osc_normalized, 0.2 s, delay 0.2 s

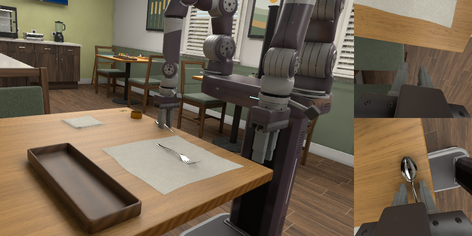R 254 -249 12, -1 0 -100, -100 6 1, 28. L 350 241 89, -1 0 -100, -100 0 1, 26. Base. Camera 940 559 332, -66 -71 -26, -75 65 10

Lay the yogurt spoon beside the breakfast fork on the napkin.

[-0.001, -0.002, 0.002, 0.000, 0.000, 0.000, 0.90, 0.000, 0.000, 0.000, 0.000, 0.000, 0.000, 0.45, 0.000, 0.000, 0.000]
